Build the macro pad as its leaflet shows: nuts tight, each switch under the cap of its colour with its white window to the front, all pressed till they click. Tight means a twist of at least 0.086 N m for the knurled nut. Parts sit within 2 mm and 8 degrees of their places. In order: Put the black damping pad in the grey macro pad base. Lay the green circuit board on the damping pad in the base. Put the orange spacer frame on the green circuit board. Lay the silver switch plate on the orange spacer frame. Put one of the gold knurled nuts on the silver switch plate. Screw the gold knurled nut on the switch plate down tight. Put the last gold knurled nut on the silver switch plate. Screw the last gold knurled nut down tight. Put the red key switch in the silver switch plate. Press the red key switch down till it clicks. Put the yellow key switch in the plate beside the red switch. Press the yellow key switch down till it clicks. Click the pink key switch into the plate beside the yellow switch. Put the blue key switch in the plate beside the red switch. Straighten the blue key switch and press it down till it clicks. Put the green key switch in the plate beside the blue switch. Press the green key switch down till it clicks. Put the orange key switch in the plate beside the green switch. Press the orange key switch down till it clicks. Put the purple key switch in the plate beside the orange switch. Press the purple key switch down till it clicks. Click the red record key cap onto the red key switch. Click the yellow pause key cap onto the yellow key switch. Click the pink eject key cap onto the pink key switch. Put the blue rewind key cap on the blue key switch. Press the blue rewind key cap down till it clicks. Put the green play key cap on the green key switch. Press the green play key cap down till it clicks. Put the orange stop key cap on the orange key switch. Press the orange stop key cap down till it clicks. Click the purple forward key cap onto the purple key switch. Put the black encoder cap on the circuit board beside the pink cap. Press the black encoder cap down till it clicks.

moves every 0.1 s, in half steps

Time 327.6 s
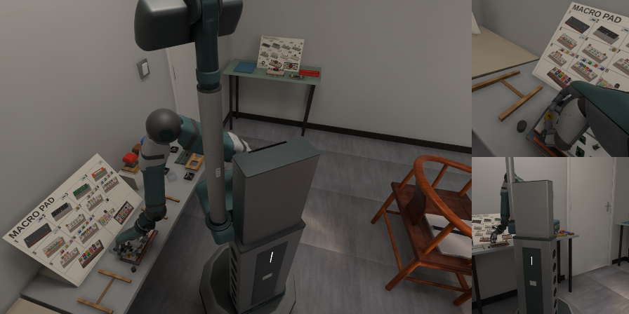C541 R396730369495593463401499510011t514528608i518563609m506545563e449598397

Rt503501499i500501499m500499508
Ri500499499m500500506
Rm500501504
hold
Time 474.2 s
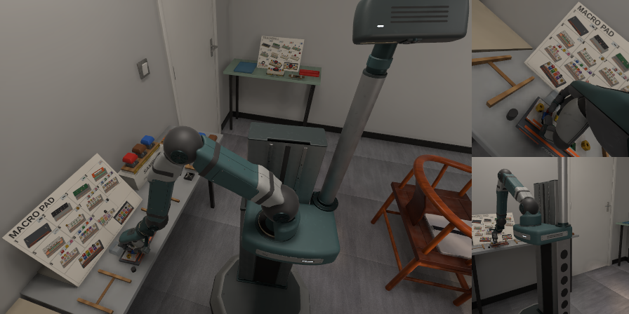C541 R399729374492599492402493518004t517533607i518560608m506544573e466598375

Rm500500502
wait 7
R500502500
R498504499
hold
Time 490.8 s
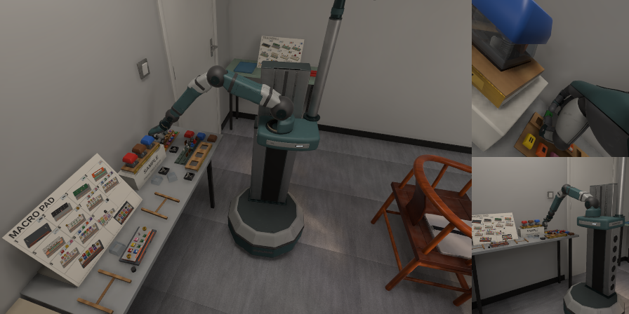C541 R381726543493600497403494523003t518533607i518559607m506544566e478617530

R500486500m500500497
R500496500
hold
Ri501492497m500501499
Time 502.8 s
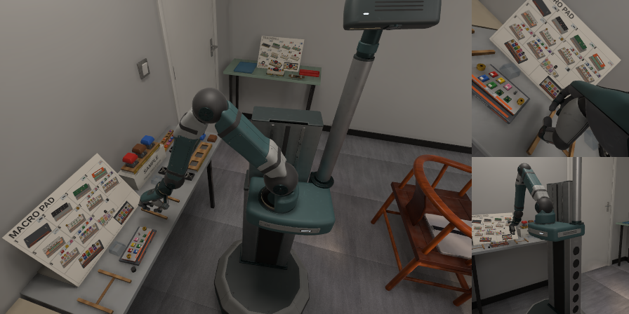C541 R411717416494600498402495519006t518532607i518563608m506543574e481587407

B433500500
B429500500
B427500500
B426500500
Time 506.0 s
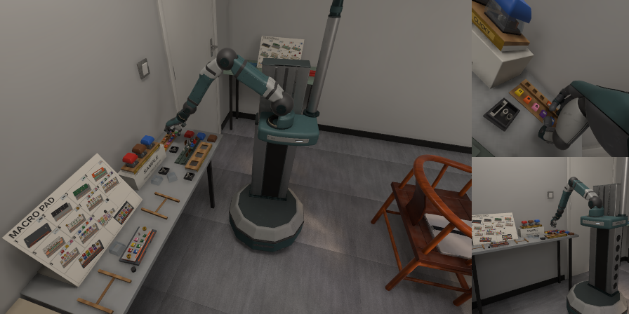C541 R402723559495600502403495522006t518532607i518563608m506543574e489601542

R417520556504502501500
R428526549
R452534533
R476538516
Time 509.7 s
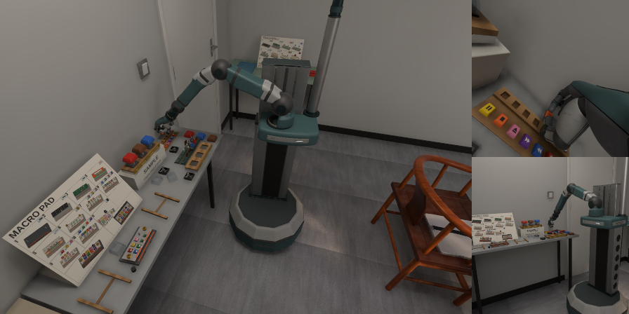C541 R386725565494600503403494523002t517534606i519559608m506543565e482615545

Rm500501498
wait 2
R519496495
R542492491
R565486484
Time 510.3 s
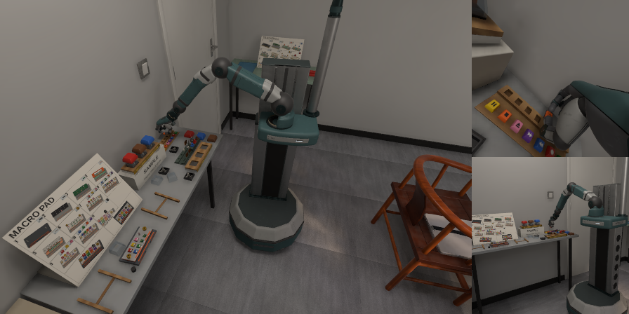C541 R389724564495600503403494523002t517534607i519559608m506544563e483612544

R581482481
R589480481
R593480479
R590482479
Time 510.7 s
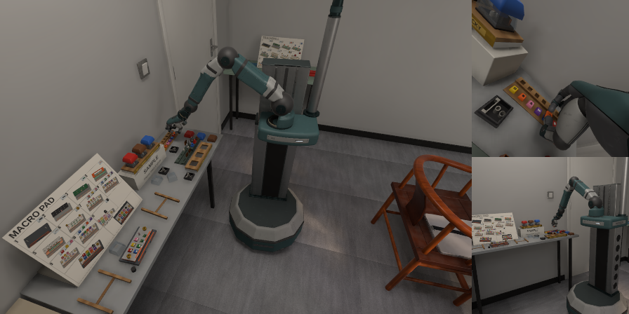C541 R408720560494600503403493523002t517534607i519558608m506544563e491599543

R582484480
R567486486
R547490490
R525496495
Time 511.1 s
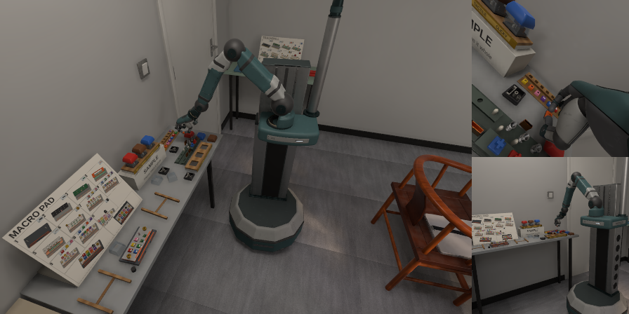C541 R422717557494600503403494523002t517534607i519558608m506544563e498591541

hold
R500500500
hold
hold
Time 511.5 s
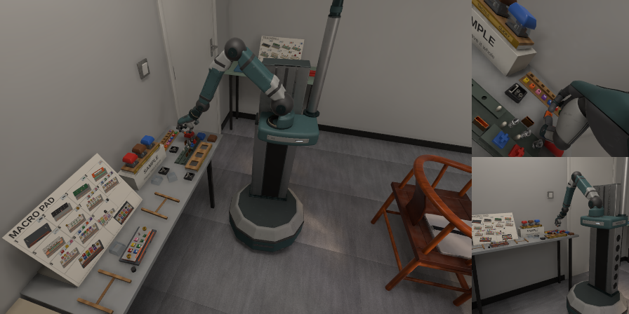C541 R423717557495600503403494523002t517534607i519558608m506544563e498590541

Rt502509495m500501500 B501500500
B505500500
B512500500
B520500499
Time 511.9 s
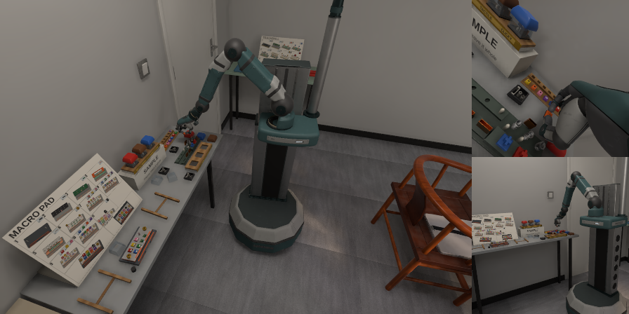C541 R422717554495600503403494523003t518534606i519558608m506545563e498590539

R500500497500500500500 B528500499
B534500499
B540500499
B546500499
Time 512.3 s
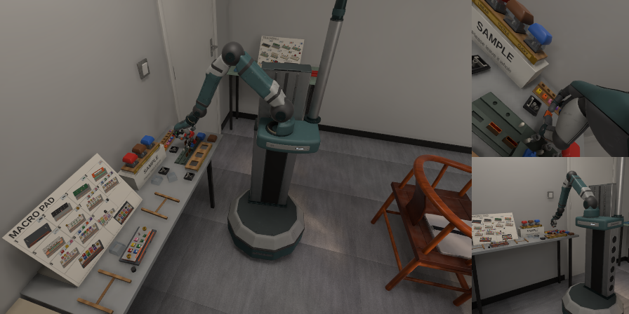C541 R420717540495600503403494524003t518534606i519558608m506545563e496590526

B552500499
B556500498
B561500498
B565500498
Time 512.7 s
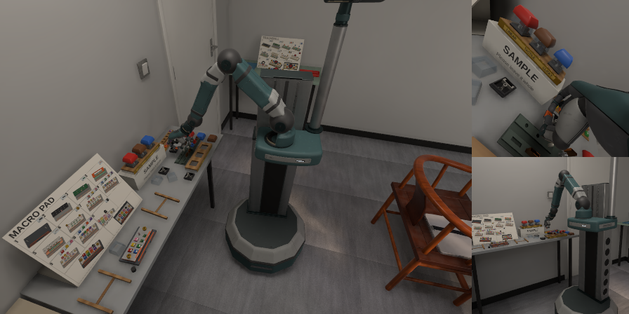C541 R417717517495600503403494524003t518534606i519558608m506545563e492590503

B569500498
B572500498
B575500498
B575500498
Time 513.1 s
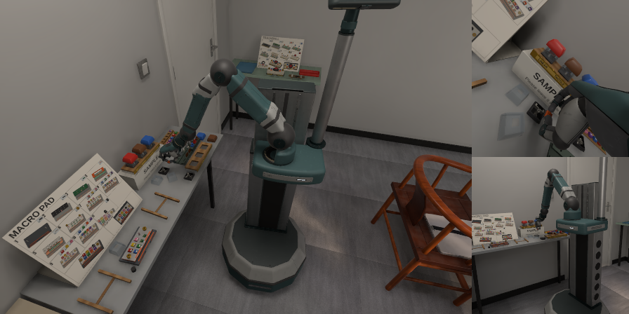C541 R412717487495600503403494524003t518534606i519558608m506545563e488590474

B576500498
B577500498
B577500498
B575500497
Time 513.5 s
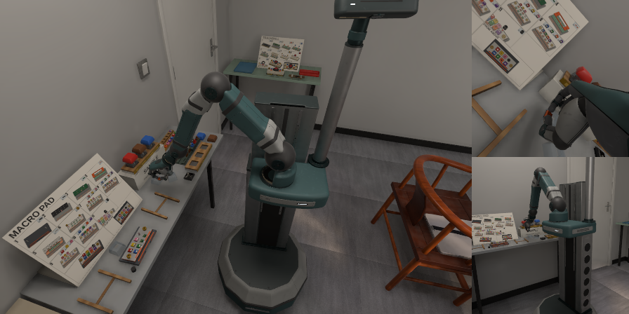C541 R407717457495600503403494525003t518534606i519558608m506545563e483590444

B573500497
B571500498
B568500498
B565500498
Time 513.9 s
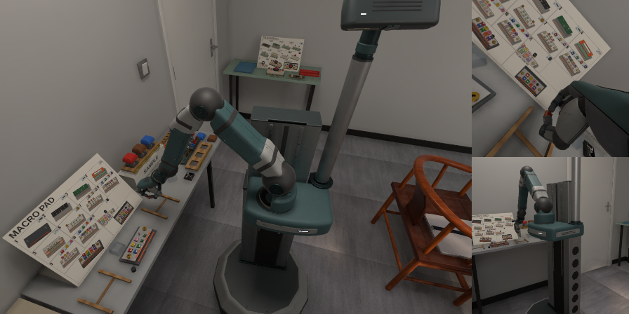C541 R402717429495600503403494525003t518534606i519558608m506545563e478590415

B561500498
B555500499
B550500499
B545500499
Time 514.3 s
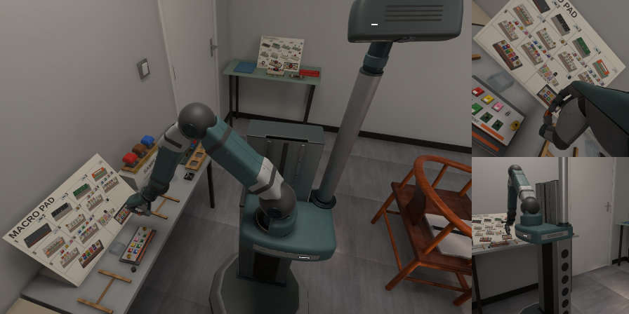C541 R398717410495600503404494526003t518534606i519558608m506545563e473590392

B539500499
B533500499
B526500499
B519500499
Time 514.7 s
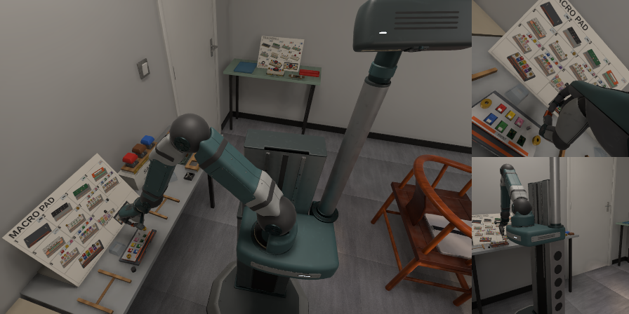C541 R396717396495600503404494526003t518534606i519558608m506545563e471590378

B512500500
hold
hold
hold
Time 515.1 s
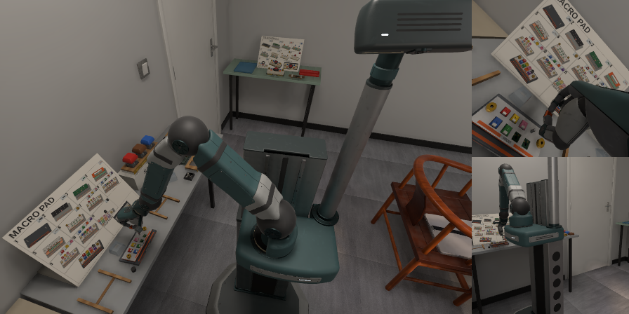C541 R396717393495600503404494526003t518534606i519558608m506545563e470590375

hold
hold
R513510490502498504500
R527524481504496511500
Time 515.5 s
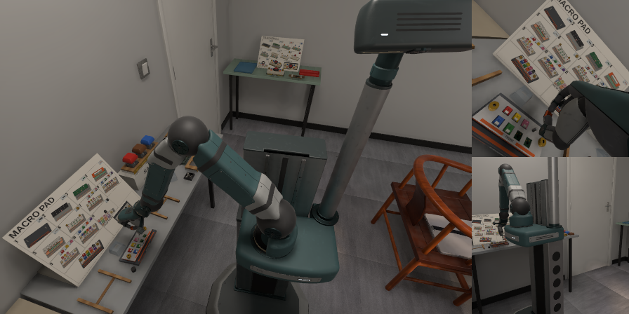C541 R397718392493600504404492525003t518534606i519558608m506545563e470591375

R537538471506494515500
R537546468506494518500
R526546478504496514500
R512540489
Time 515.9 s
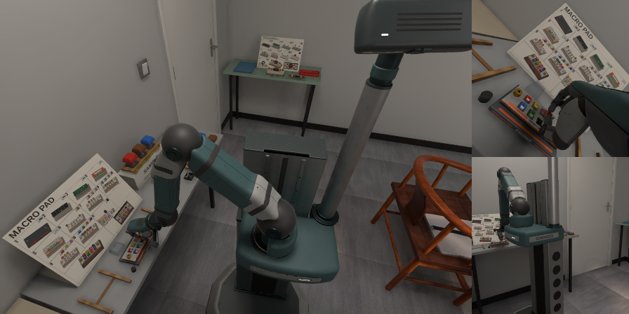C541 R403727387482598507404481522003t519534606i519558608m506545563e466595375

R504524495
R501508498
R502500501
hold
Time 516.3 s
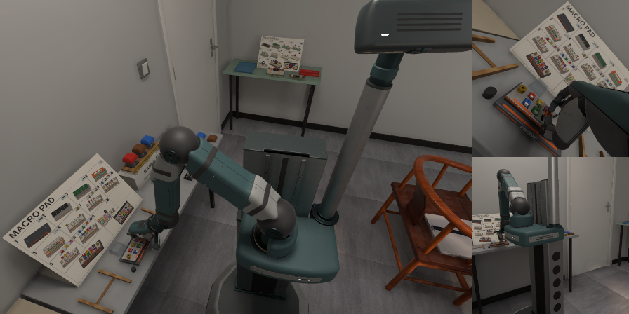C541 R403729387482598507404481522003t519534606i519558608m506545563e464598375

hold
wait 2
R500506500
R502510501
R502512501
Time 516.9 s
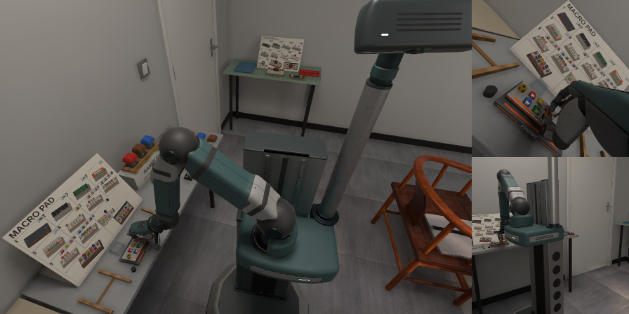C541 R403730387482598507404481522003t519534606i519558608m506545563e463599375

R502508501
R500504500502498501500
hold
R500500500500500500500
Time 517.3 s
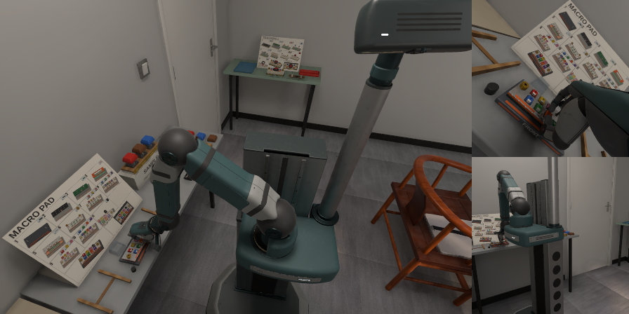C541 R403731387482598508404481521003t519534606i519558608m506545563e462600375

hold
hold
Rt501505497i500496498
Rt500501500i500499500
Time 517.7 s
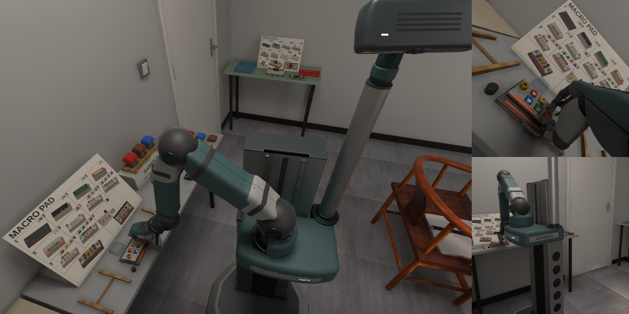C541 R403731387482598507404481521003t519534606i519558608m506545563e462600375

Rt500498500i500502500
hold
Rt500498500
Rt499500500i499502500m500499505
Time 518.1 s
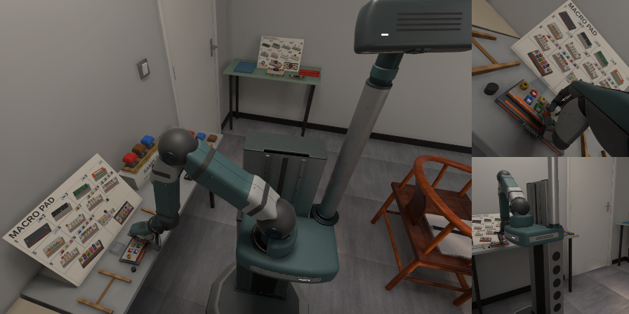C541 R403731387482598507404481521005t519532606i519560608m506545563e462600375

R503496500500500497500t499500500m500500506
R506490499498500493500m500500506
R508488499497500487500m500500506
R513492497497500485500m500500502
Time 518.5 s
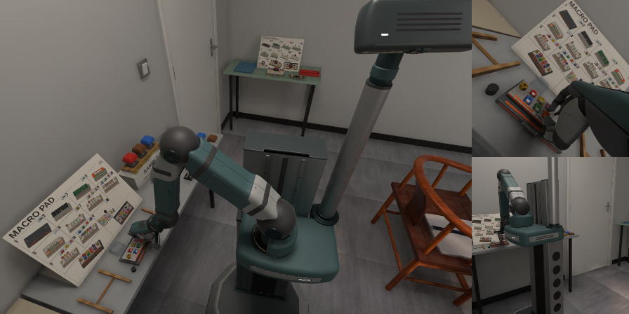C541 R405730387487599506403486521006t518532606i518562608m506545570e464597375

R511498499496500486500m500500502
R510504498497500487500m500500502
R507508498
R503510500498500496500
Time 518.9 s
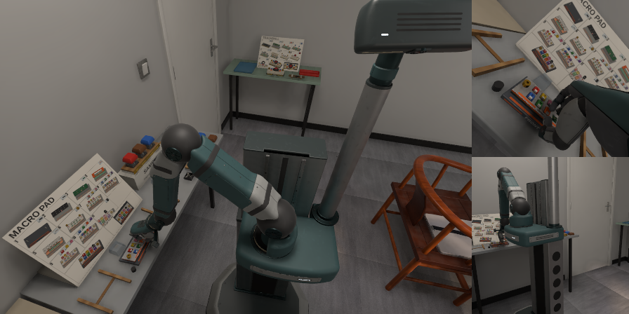C541 R407730387495600504403494521006t518532606i518562608m506544573e465596375

R503510500m500499501
hold
hold
hold
R503490500t500499500i500501502
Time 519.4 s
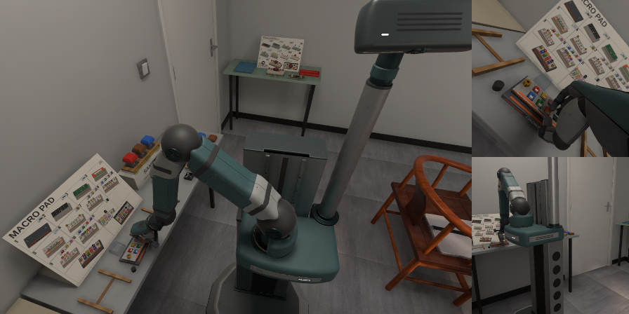C541 R407731387495600504403494522005t518532606i518562607m507543574e465596375

R503472500
R500452500
R500444500i500500499
R500448500
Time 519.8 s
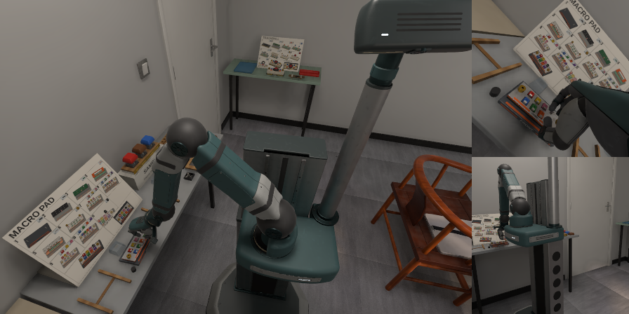C541 R407723386495600504403495522007t518531606i518563608m507543574e471590373

R500460500
R500478500
hold
hold
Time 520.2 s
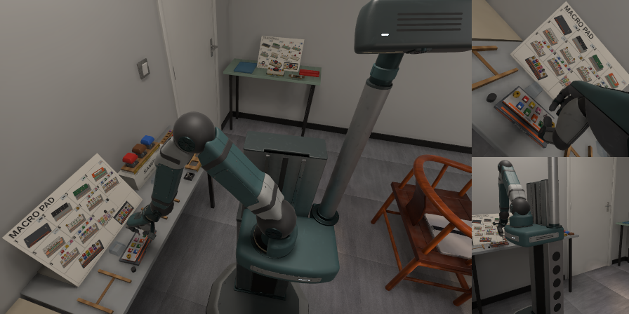C541 R407717386496600504403495522007t518531606i518563608m507543574e474586372

hold
hold
B499500499
B495500499
B489500500
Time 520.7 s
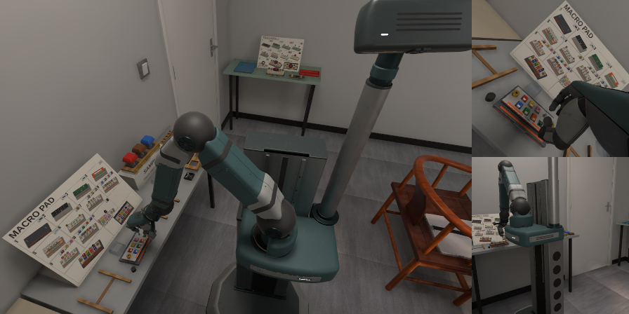C541 R407717387496600504403495522007t518531606i518563608m507543574e475586373

B482500501
B475500501
R500500500 B469500501
B464500501
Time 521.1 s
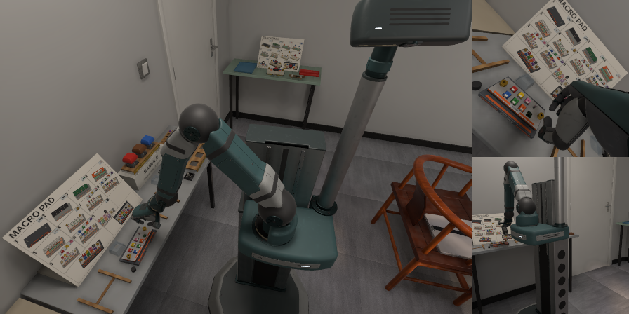C541 R409717398496600504403495522007t518531606i518563608m507543574e476586382

B458500501
B453500501
B448500502
B443500502
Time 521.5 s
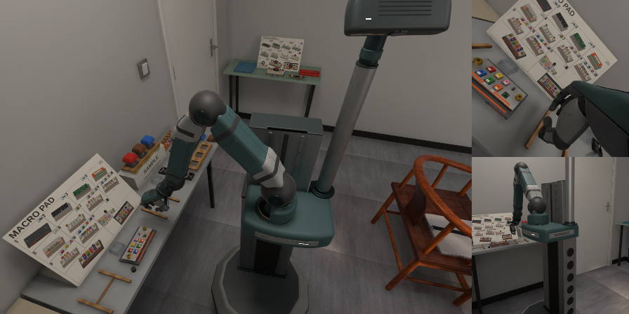C541 R412717415496600504402495521007t518531606i518563608m507543574e480586401

B439500501
B436500501
B432500502
B429500502
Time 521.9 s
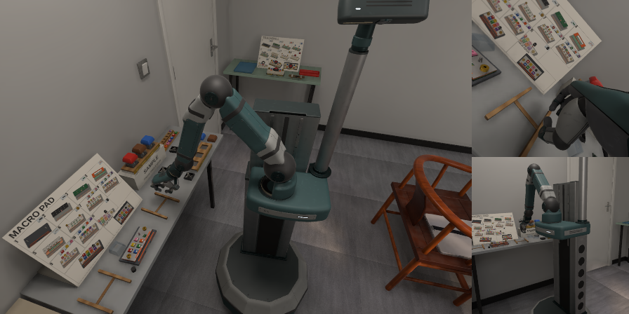C541 R417717444496600504402495521007t518531606i518563608m507543574e484586426

B426500502
B425500502
B424500502
B423500501
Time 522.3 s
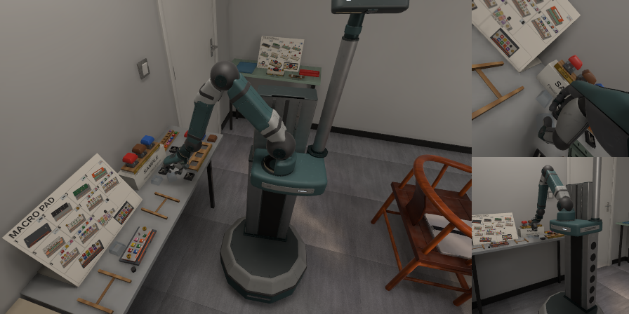C541 R422717470496600504402495521007t518531606i518563608m507543574e490586457

B423500501
B422500502
B423500502
B425500502
